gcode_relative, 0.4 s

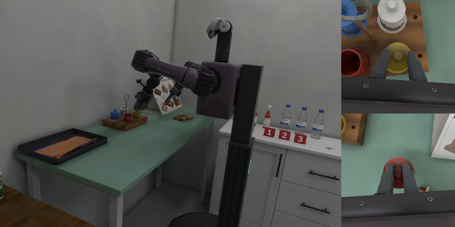R 451 -249 139, 53 11 -84, 20 -98 0, 14. L 562 -46 112, 53 -11 -84, -20 -98 0, 30. Base. Camera -240 1307 489, 38 -89 -25, -91 -41 8

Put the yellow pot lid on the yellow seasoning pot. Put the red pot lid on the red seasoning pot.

T1 G91 G1 X0.0 Y0.0 Z0.0 A0.0 B0.0 C0.0 S0.2
T2 G91 G1 X-25.4 Y15.9 Z25.7 A0.0 B0.0 C0.0 S33.0
